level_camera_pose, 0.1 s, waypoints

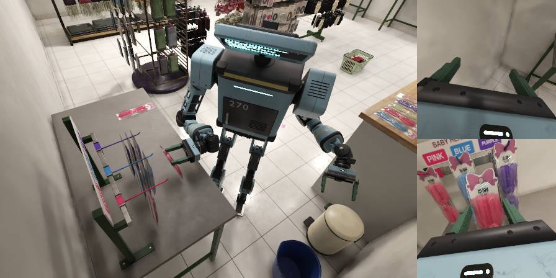R -127 791 606, -90 -3 -44, -44 2 90, 68. L 619 854 477, -35 28 -89, -89 19 41, 110. Base. Camera 996, 4 74 67, 100 -5 0
R468698401410497456456502590068 L655714369465528411411519541110 B500500500

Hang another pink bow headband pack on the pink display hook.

R477692384415481451450500587067 L654713369464528411411519542110
